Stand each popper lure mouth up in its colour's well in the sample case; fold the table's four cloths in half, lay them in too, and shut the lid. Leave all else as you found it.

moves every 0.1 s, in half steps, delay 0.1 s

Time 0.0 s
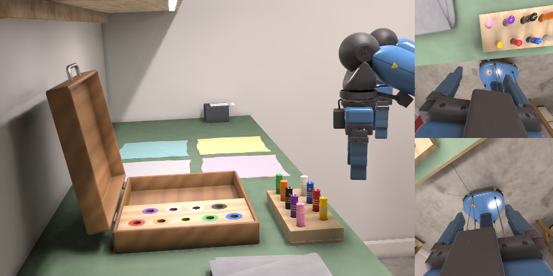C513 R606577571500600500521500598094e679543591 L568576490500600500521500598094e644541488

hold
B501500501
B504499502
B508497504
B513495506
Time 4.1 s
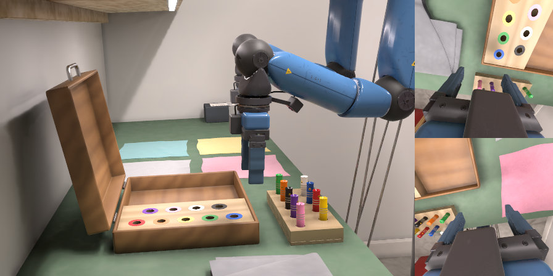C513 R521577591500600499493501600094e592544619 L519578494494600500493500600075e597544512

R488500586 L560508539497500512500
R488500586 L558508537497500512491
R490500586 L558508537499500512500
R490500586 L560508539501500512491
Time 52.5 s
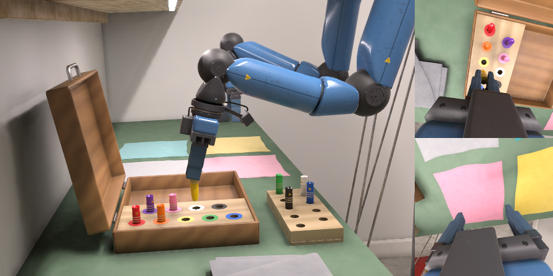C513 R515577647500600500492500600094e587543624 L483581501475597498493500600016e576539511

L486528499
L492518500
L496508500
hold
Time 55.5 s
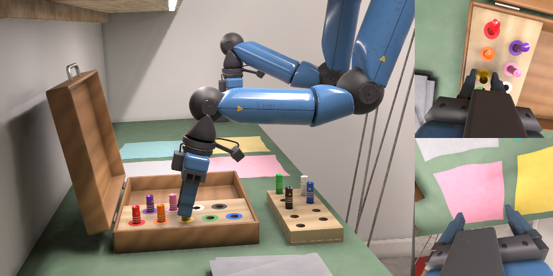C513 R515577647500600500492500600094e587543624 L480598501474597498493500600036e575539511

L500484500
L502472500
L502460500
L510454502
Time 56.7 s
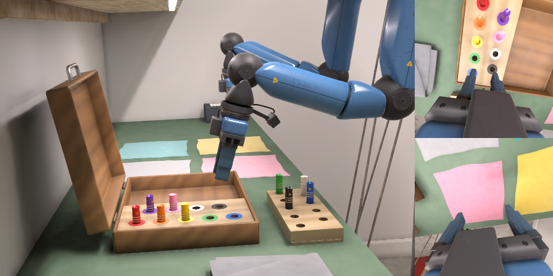C513 R515577647500600500492500600094e587543624 L505583514474597498493500600036e598544514

L577502554
L578500552
L578500552
L577502554
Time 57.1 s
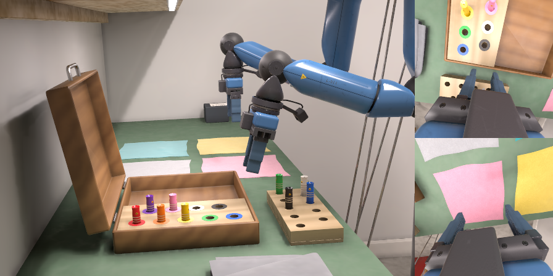C513 R515577647500600500492500600094e587543624 L522583525474597498493501600036e614543512

L575502554
L575502554
L576504550
L570512541
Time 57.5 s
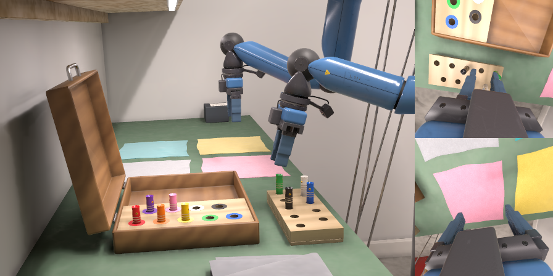C513 R515577647500600500492500600094e587543624 L539583536474597497492501600036e625541504

L561522529
L545532518
L532538508
L518540503
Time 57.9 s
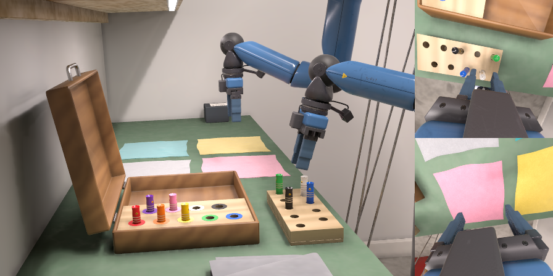C513 R515577646500600500492500600094e587543624 L550590540474597498493501600036e630538495

L508538502
L502536500
L500532500
L500522500
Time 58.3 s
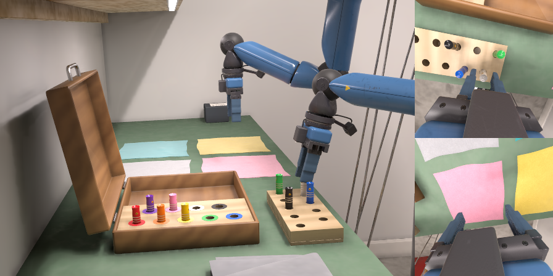C513 R515577647500600500492500600094e587543624 L550598541474597498493500600036e630538495

L500514500
hold
hold
L500498500500500500496
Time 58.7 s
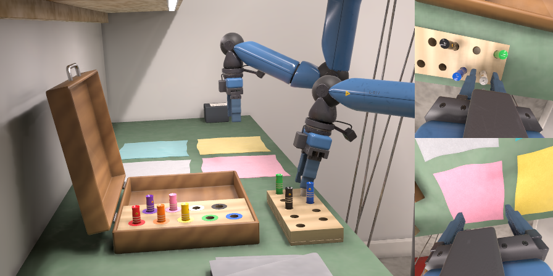C513 R515577647500600500492500600094e587543624 L550599541474597498493500600036e630538495

hold
L500500500
L500500500500500500496
L500500500500500500496
L500500500500500500496
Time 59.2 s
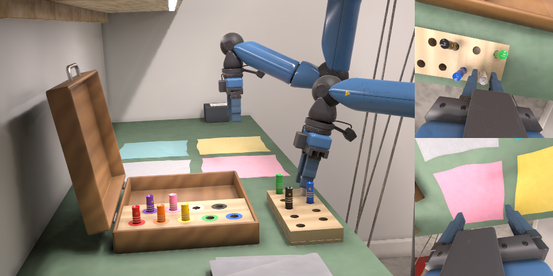C513 R515577647500600500492500600094e587543624 L550599541474597498493500600027e630538495

L500500500500500500496
L500500500500500500496
L500498500500500500496
L500498500500500500496
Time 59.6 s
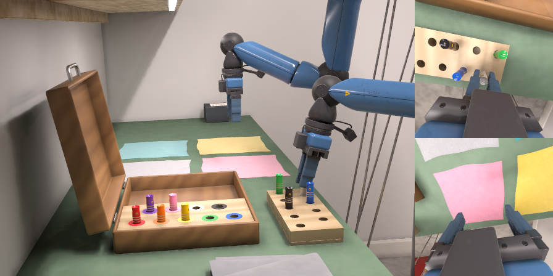C513 R515577647500600500492500600094e587543624 L550600541474597498493500600019e630538495

L500500500500500500496
L500500500500500500496
hold
L500500500500500500496
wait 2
L500494500
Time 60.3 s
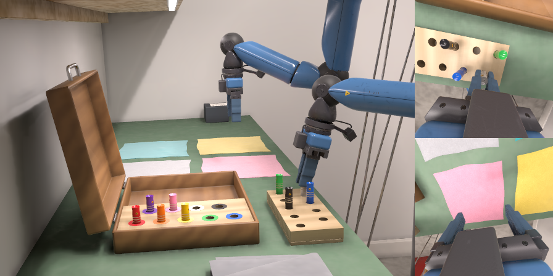C513 R515577647500600500492500600094e587543624 L550599541474597498493500600016e630538495

L500486500
L502472500
L500458500
L498448500
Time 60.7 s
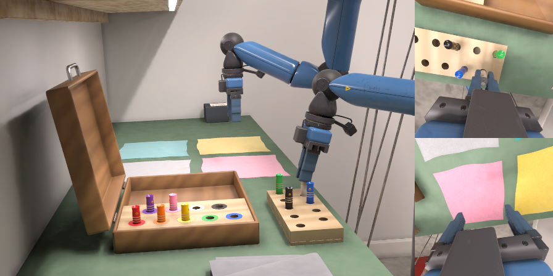C513 R515577647500600500492500600094e587543624 L550593541474597498493500600016e630538495

L494444500
L488442497
L480442495
L463454488
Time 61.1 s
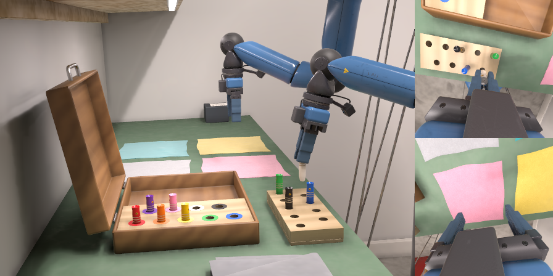C513 R515577647500600500492500600094e587543624 L548581540474597498493500600016e628539498

L445468481
L429484473
L418494466
L412498464
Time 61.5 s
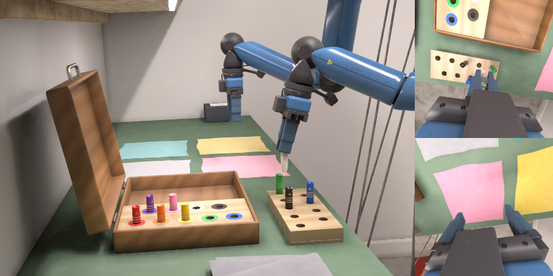C513 R515577647500600500492500600094e587543624 L533576535475597498493500600016e619542508

L410500464
L410500464
L412500464
L414500464
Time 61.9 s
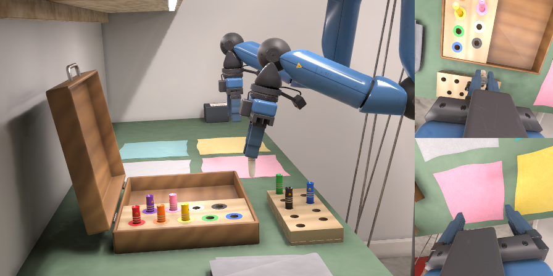C513 R515577647500600500492500600094e587543624 L513577527475597498493500600016e603544514

L414500464
L418502466
L423506470
L439518479
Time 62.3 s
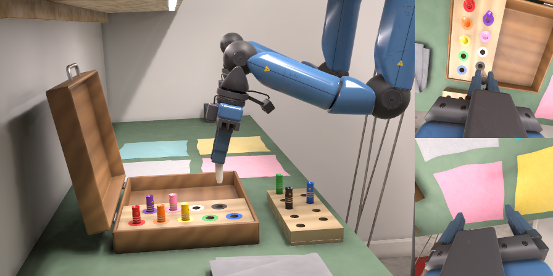C513 R515577647500600500492500600094e587543624 L495577520475597498493500600016e586542515

L455530488
L468536492
L478534497
L484526499
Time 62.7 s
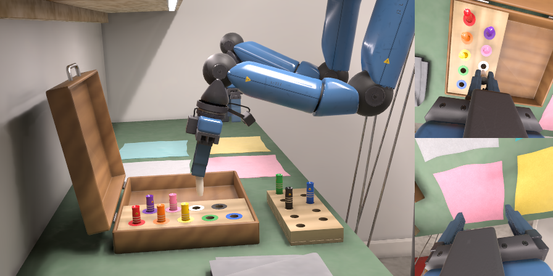C513 R515577647500600500492500600094e587543624 L487585518475597498493500600016e580541515

L490516502
hold
L500500500
hold
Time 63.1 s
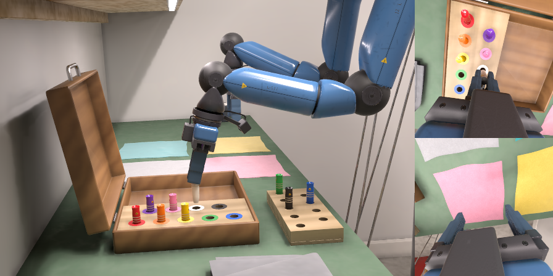C513 R515577647500600500492500600094e587543624 L485587518474597498493500600016e579540515

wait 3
L500504500
L500508500
L502516500
L502524500
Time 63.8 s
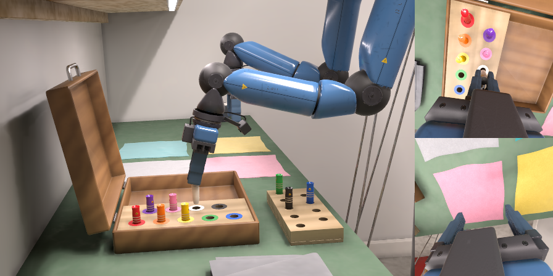C513 R515577647500600500492500600094e587543624 L485588518474597498493500600016e580541515

L500528500
L500528500
L500528500
L500526500
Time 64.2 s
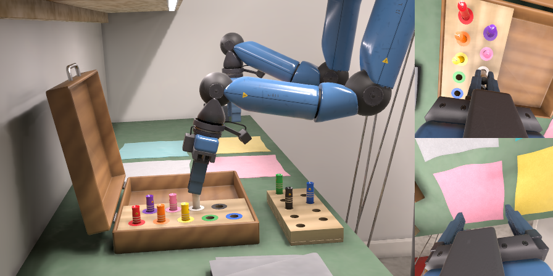C513 R515577647500600500492500600094e587543624 L485594518474597498493500600016e580541515

L502520500
L502512500
hold
hold
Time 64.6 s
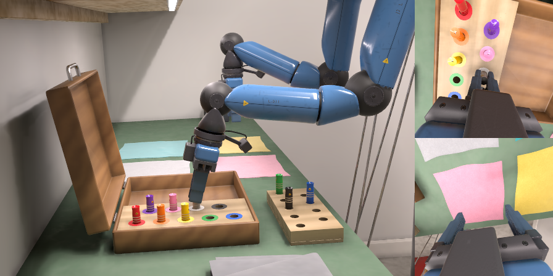C513 R515577647500600500492500600094e587543624 L485598518474597498493500600016e580541515

hold
L500498500500500500520
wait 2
L500500500
hold
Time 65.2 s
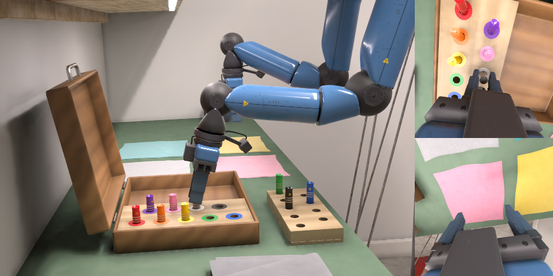C513 R515577647500600500492500600094e587543624 L485598518474597498493500600036e580541515

hold
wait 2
L500494500
L500484500
L500472500
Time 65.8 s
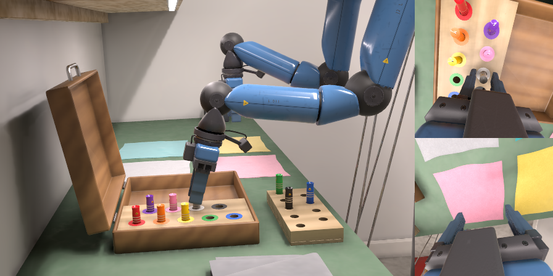C513 R515577647500600500492500600094e587543624 L485597518474597498493500600036e580541515

L502462500
L508456500
L518454503
L534460510
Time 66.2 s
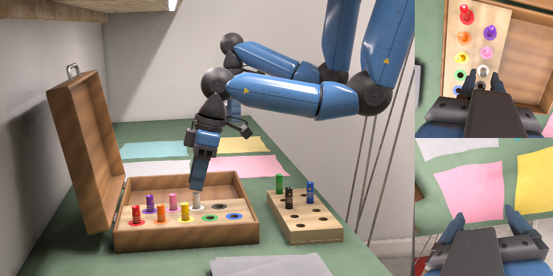C513 R515577647500600500492500600094e587543624 L487588518474597498493500600036e582541515

L549468520
L564482533
L572492544
L574498552
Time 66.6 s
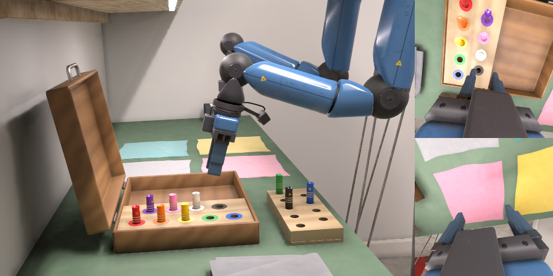C513 R515577647500600500492500600094e587543624 L500583525474597498493500600036e593543515

L575500556
L575500556
L573500554
L574502552
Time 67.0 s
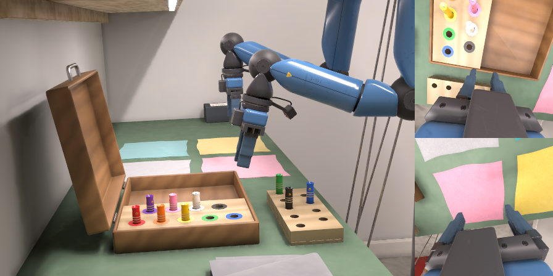C513 R515577647500600500492500600094e587543624 L517583537474597498493501600036e606544513

L572506550
L566514541
L557522529
L543532516
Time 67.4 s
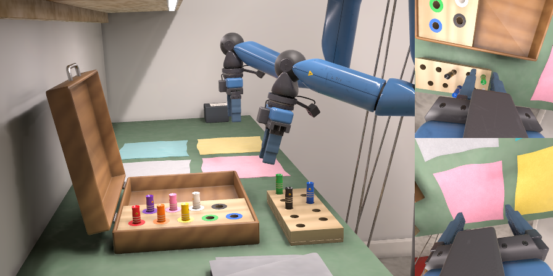C513 R515577647500600500492500600094e587543624 L532586545474597497492501600036e615543507

L530538507
L516540503
L506538500
L502534500
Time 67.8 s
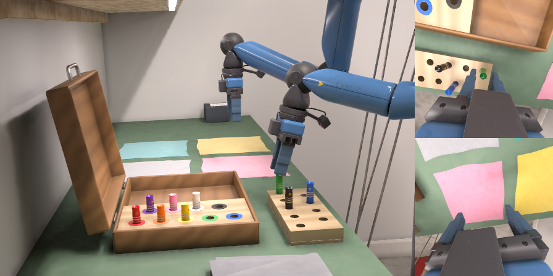C513 R515577646500600500492500600094e587543624 L536594546474597498493500600036e618542504

L500530500
L500522500
L500514500
hold
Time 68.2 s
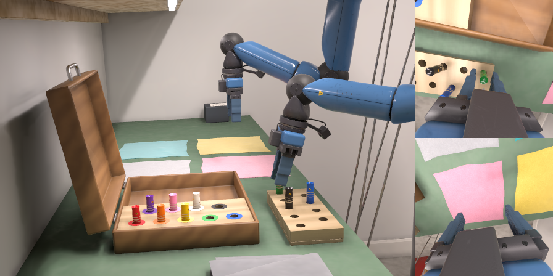C513 R515577647500600500492500600094e587543624 L536599546474597498493500600036e619542504

hold
L500500500500500500496
hold
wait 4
L500498500500500500496
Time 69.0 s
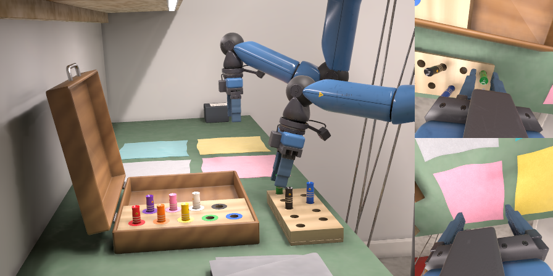C513 R515577647500600500492500600094e587543624 L536600546474597498493500600032e619542504

hold
L500500500500500500496
hold
L502500500500500500496
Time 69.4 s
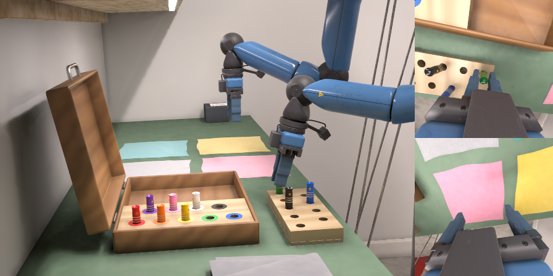C513 R515577647500600500492500600094e587543624 L536599546474597498493500600024e619542504

hold
L500500500500500500496
hold
L500498500500500500496
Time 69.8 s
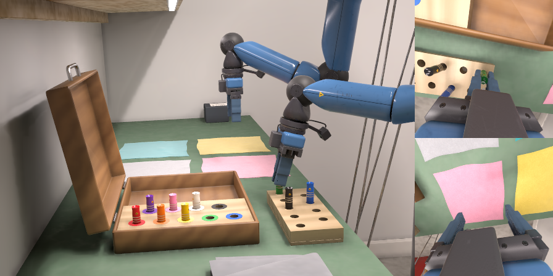C513 R515577647500600500492500600094e587543624 L536600546474597498493500600017e619542504

hold
L500500500
hold
hold
L500494500
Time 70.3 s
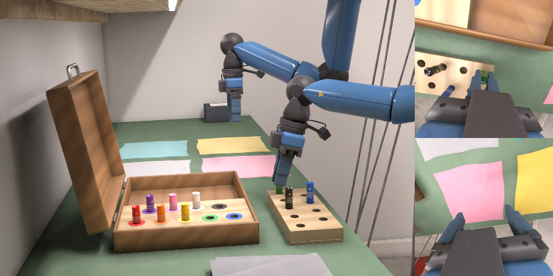C513 R515577647500600500492500600094e587543624 L536599546474597498493500600016e619542504

L500486500
L500472500
L500460500
L498452500
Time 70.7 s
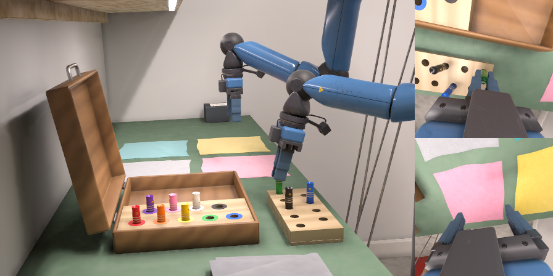C513 R515577647500600500492500600094e587543624 L536594546474597498493500600016e619542504

L496448500
L492444498
L486444495
L477452483
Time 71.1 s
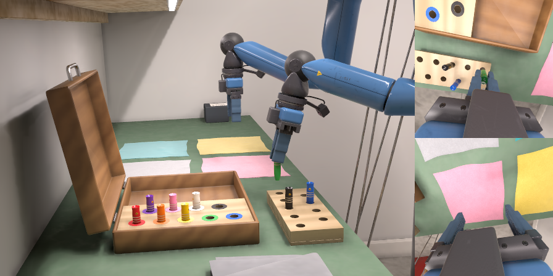C513 R515577647500600500492500600094e587543624 L534582545474597498493500600016e616543506

L465464468
L456480450
L449492435
L445498427
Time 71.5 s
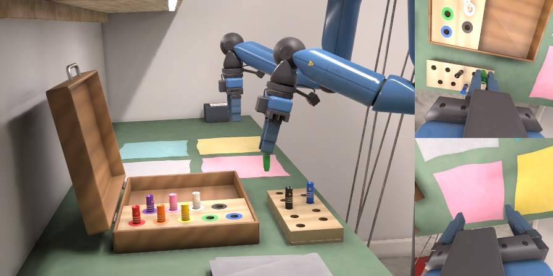C513 R515577647500600500492500600094e587543624 L525577535475597498493500600016e612544511

L444498425
L444500425
L445500427
L445500427
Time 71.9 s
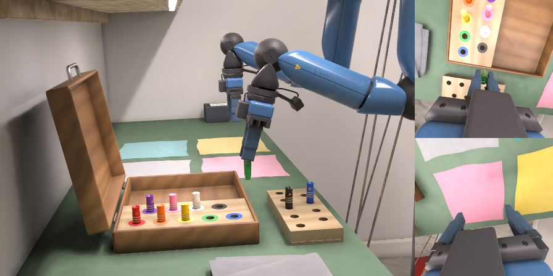C513 R515577647500600500492500600094e587543624 L512576519475597498493500600016e603544514

L445500427
L447504433
L451510444
L458520462
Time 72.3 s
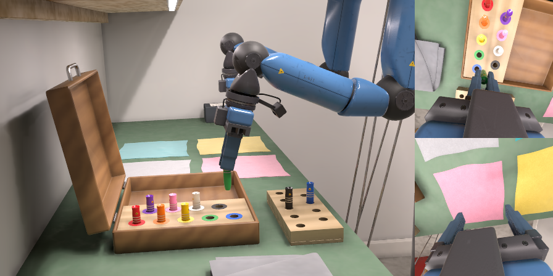C513 R515577646500600500492500600094e587543624 L501578505475597498493500600016e592543513

L467530480
L474534491
L478534497
L484524499
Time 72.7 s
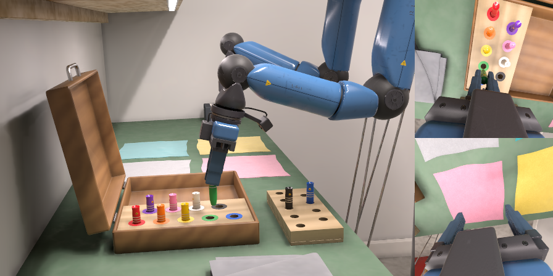C513 R515577647500600500492500600094e587543624 L494585502475597498493500600016e587542512

L492514500
L498506500
hold
hold
